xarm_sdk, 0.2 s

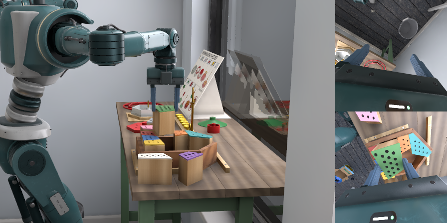R 294 -383 1008, 0 0 -100, 90 -44 0, 58. L 305 484 1105, 0 0 -100, 0 100 0, 110. Base. Camera -463 -1706 1305, 49 85 -20, 87 -50 1
right.set_servo_cartesian([293.8, -383.2, 1008.0, -180.0, 0.2, 64.1])
right.set_gripper_position(445)
left.set_servo_cartesian([305.1, 483.6, 1105.1, 180.0, 0.0, -180.0])
left.set_gripper_position(850)
base.move(0.0, 0.0, 0.0)

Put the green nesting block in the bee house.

right.set_servo_cartesian([294.7, -383.6, 1004.0, -180.0, 0.4, 64.3])
right.set_gripper_position(325)
left.set_servo_cartesian([305.1, 483.7, 1105.0, 180.0, 0.0, -180.0])
base.move(-0.1, -0.2, 0.0)
